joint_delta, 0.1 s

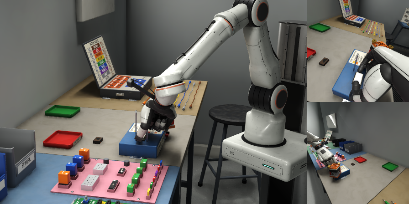R joints 2 18 106 -67 96 137, 532 -193 871, 23 -32 -92, -82 -57 0, 17, tips 25 38 155, 25 91 156, 9 63 92, -14 60 82, -31 58 74. Torso joints 387. Base. Camera 1483 868 1434, -66 -69 -29, -73 69 1

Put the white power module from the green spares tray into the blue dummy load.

R500500498500501498501t500499500i500501500m500500500r500500500l501500500 B500500500
